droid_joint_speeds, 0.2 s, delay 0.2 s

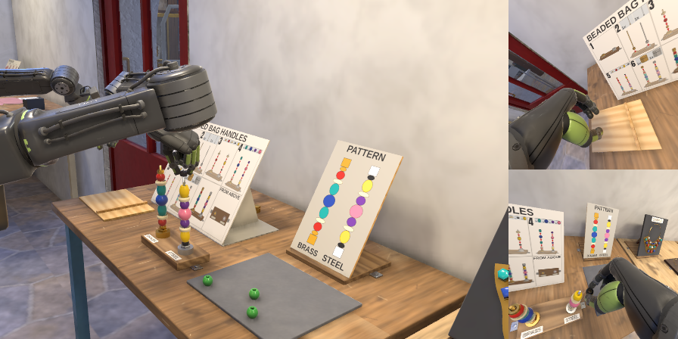R joints 109 38 -99 121 65 -94 131, 479 -127 237, 20 23 -95, 73 -68 -1, 4, tips 15 33 125, 16 60 126, 7 44 70, -10 41 63, -21 39 56. L joints 102 67 -96 108 66 -70 56, 522 331 207, 1 0 -100, -99 -17 -1, 25, tips 15 -27 125, 23 -67 125, 6 -66 126, -10 -40 66, -21 -39 60. Torso joints 382. Base. Camera -145 -1018 547, 66 70 -27, 73 -69 2

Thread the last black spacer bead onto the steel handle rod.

[-0.03, -0.11, 0.01, -0.13, 0.00, 0.01, -0.01, 1.00, 0.000, 0.000, 0.000, 0.000, 0.000, 0.000, 0.000, 0.000, 0.000, 0.000, 0.000, 0.000, 0.000, 0.000, 0.000, 0.00, 0.00, 0.00, 0.00, 0.00, 0.00, 0.00, 0.74, 0.000, 0.000, 0.000, 0.000, 0.000, 0.000, 0.000, 0.000, 0.000, 0.000, 0.000, 0.000, 0.000, 0.000, 0.000, 0.000, 0.000, 0.000, 0.00]
